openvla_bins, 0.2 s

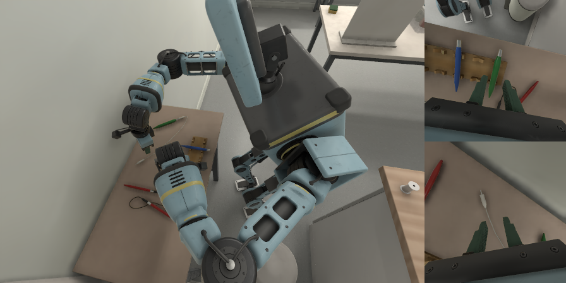R -289 27 821, -14 54 83, -56 -74 38, 32. L -108 153 711, 4 54 84, -21 83 -52, 32. Base. Camera 750, -4 -55 -84

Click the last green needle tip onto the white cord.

116 144 117 131 124 125 74 128 128 128 128 128 128 74 128 128 128
